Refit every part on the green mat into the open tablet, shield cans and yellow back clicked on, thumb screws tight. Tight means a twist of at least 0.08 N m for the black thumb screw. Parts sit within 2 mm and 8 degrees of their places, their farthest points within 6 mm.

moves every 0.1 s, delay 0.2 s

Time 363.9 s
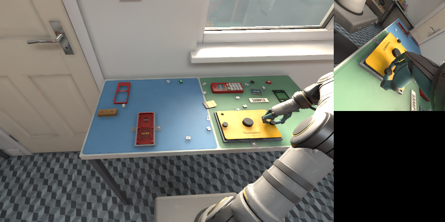C548 R603623344500600500400500501012t514522591i514557591m505537562e577564288 E497548

hold
Rt500501500i500499500
R500500501t501505500i501495500
hold
R500500501500504500500t500499500i500495500
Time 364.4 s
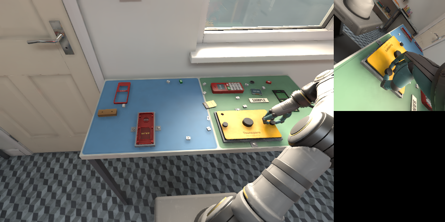C548 R602623344499600500400499495012t514522591i514556591m505537562e578566290 E497548

R500500501500522500500t500501499i500498499
R500500501500542499500t500508496i501493496m500500498
R501499500500557499500t501514493i502489493m500500497
R501499500500564500500t501509497i501493497
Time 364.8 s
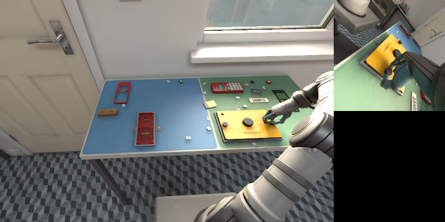C548 R603623344499600500400499508009t514523591i515552591m505537562e578565289 E497548

R501499500500566500500t501506498i501494498m500500497
R501499500500566500500t501508497i501493497
R501499500500566500500t502510495i502491495m500500497
R501499499500566500500t502512494i502490494
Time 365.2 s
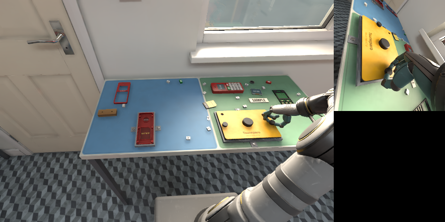C548 R603623344500600499431500572007t514525590i515552591m506537558e569554279 E497548

R501499499500566500500t502513494i503488494m500500497
R500499499500564499500t501514494i502487493
R500499499500557499500m500500498
R500499499500549499500t503515493i501486493m500501498
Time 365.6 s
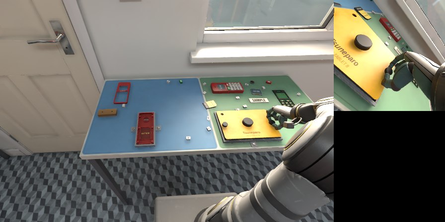C548 R603623344499600499500501600006t514526590i517552591m506537555e555546271 E497548

R501499500500543499500
R500499500500540500500
R499499501500539500500
R499499501500539499500
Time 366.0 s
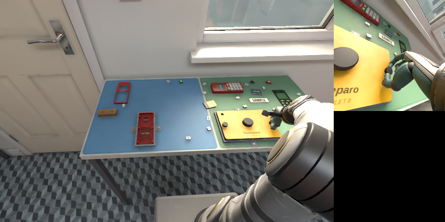C548 R603623343499600499555501584006t513526590i518552591m506538553e545543267 E497548

R500499501500542499500
R501499501500550499500
R501499501500558499500
R501498501499564498500
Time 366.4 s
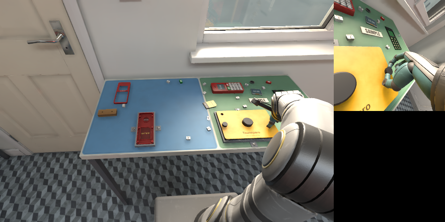C548 R603623343498600500586502550006t513526590i518551591m506538553e544543267 E497548

R501498501499562498500
R501499500498553498500t505515492i500486492
R500499500499543499500
R500499500499537500500
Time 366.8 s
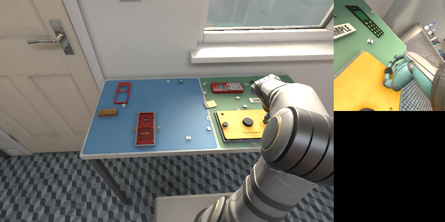C548 R603623343499600501599501483006t513526590i518551591m506538553e548545276 E497548

R500499500499534500500e515514524
R500499500499533500500t503514493i502488493
R500499500499533500500t503516492i503486492
R500499500499533500500
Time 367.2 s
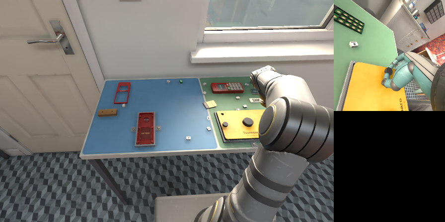C548 R603623343500600501582501443006t515526590i515551591m506538553e552550285 E497548

R500499500499533500500
R500499500499533500500
R500499500500530501500
R500499500500524501500
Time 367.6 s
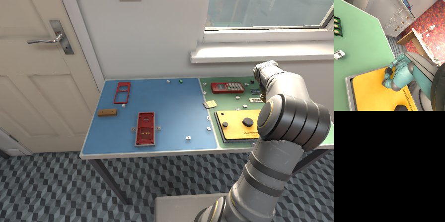C548 R603623343500600500555500417006t513526590i515551591m506538553e557555292 E497548

R500499500500518501500
R500499500499513500500
R500499500500495500500
hold
